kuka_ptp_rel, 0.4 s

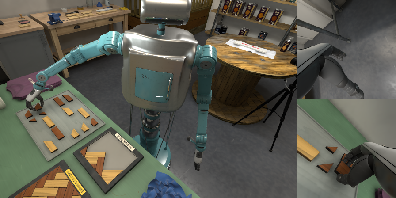R joints -31 58 25 53 97 -30 -34, 210 -755 854, -1 -1 -100, 85 -52 0, 32, tips 15 23 124, 24 70 125, 7 70 126. L joints -15 14 0 55 1 -20 -1, 152 391 576, -34 24 -91, -94 -1 34, 96, tips 15 12 123, 21 -106 124, 4 -106 125. Torso joints 415. Base. Camera 835 100 1680, -74 -12 -66, -22 97 7

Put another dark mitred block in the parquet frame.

R: PTP_REL {A1 -15.54, A2 0.47, A3 3.43, A4 25.42, A5 -38.36, A6 3.64, A7 54.22}
R: GRIP(16.8)
L: PTP_REL {A1 -0.14, A2 0.00, A3 0.04, A4 0.25, A5 -0.02, A6 -0.08, A7 0.02}
